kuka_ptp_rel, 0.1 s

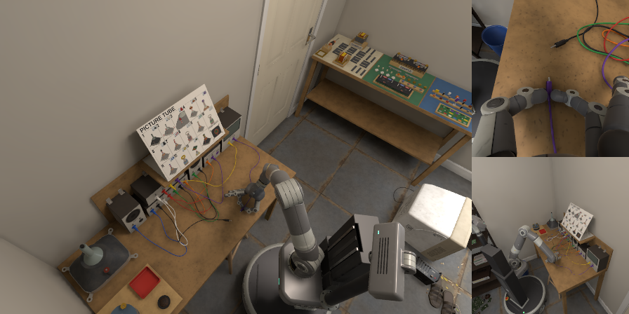R joints 33 28 -37 119 29 87 -97, 376 -284 8, 44 48 -76, 81 -57 12, 4, tips 0 -17 157, 30 118 163, 0 11 160, -30 122 159. Torso joints 532. Camera 449 423 1460, 0 -59 -81, -99 -10 7

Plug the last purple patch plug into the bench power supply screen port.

GRIP(0.0)
SET_index({index_x 0.0, index_y -2.2, index_z 1.7})
SET_ring({ring_x 0.0, ring_y -1.0, ring_z 0.0})
